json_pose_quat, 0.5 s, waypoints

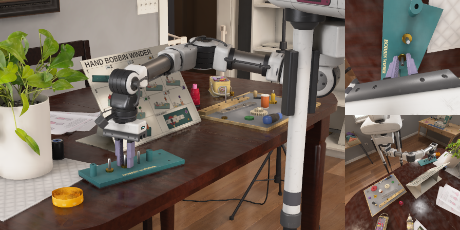R 282 587 32, 1 2 -100, 75 66 2, 21. Base. Camera -1139 999 583, 90 -35 -27, -37 -93 -1
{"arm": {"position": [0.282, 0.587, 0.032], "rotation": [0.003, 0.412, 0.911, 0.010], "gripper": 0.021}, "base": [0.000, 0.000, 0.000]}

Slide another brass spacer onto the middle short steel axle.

{"arm": {"rotation": [0.003, 0.412, 0.911, 0.009], "gripper": 0.032}}
